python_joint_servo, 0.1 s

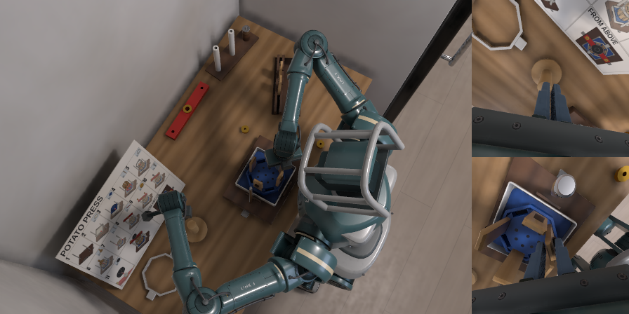R joints 112 25 -97 135 -74 77 -27, 248 -53 134, 0 0 -100, -71 -70 0, 17. L joints 127 53 -126 106 -70 81 75, 439 272 151, -1 1 -100, 51 -86 -1, 5. Torso joints 339. Base. Camera 97 436 1607, 19 -28 -94, -87 -50 -3
right.servo_j([1.961, 0.428, -1.696, 2.362, -1.289, 1.350, -0.465])
right.gripper.move(0.017)
left.servo_j([2.214, 0.921, -2.191, 1.849, -1.227, 1.409, 1.312])
left.gripper.move(0.005)
torso.move(0.339)
base.move(0.000, 0.000, 0.000)

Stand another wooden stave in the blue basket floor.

right.servo_j([1.960, 0.430, -1.696, 2.363, -1.289, 1.349, -0.466])
right.gripper.move(0.020)
left.gripper.move(0.007)
